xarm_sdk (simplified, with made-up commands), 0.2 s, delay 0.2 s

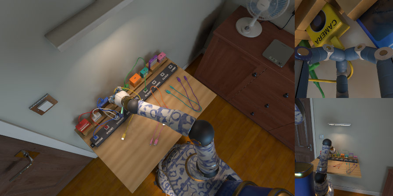R 693 52 102, 75 -2 -67, 65 26 72, 0, tips 0 -6 132, 6 4 134, -10 1 135. Base. Camera 271 229 1052, 26 -29 -92, -73 -68 0
arm.set_servo_cartesian([693.1, 52.0, 101.9, 132.9, 12.0, 99.3])
arm.set_gripper_position(0)
arm.move_thumb(0.0, -6.0, 132.0)
arm.move_index(5.6, 4.4, 134.1)
arm.move_middle(-9.5, 1.2, 135.4)
base.move(0.0, 0.0, 0.0)

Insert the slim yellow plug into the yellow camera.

arm.set_servo_cartesian([692.3, 52.2, 100.5, 132.9, 12.0, 99.4])
arm.set_gripper_position(16)
arm.move_thumb(0.0, -19.5, 131.1)
arm.move_index(15.1, 8.8, 130.1)
arm.move_middle(-15.0, 7.6, 129.9)
base.move(0.0, 0.1, 0.0)
